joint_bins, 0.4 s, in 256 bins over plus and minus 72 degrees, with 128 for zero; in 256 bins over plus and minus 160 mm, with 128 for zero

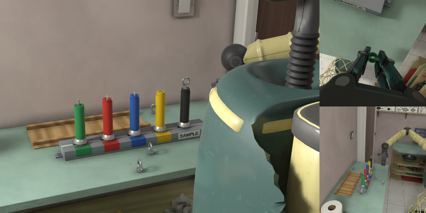R joints 117 55 58 121 99 75 61, 628 -243 75, -1 0 -100, 0 -100 0, 23. Torso joints 552. Base. Camera -542 507 709, 85 -37 -38, -39 -92 2

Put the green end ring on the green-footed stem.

127 110 135 120 136 128 136 1 129 128 128 128
